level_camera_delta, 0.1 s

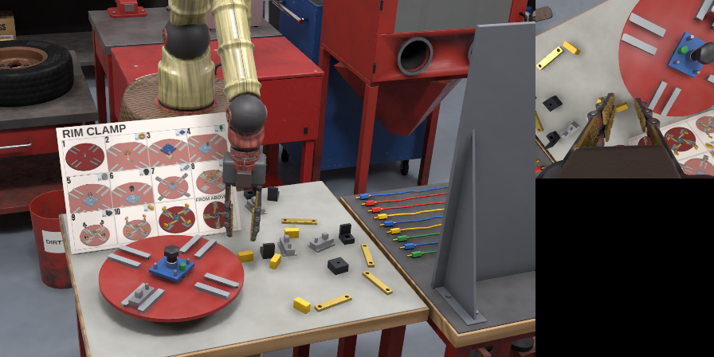R -17 917 1486, -1 100 0, -100 -1 1, 40. Base. Camera 1041, 2 47 88, 100 -4 0

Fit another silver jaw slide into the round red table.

R543515541501489499500
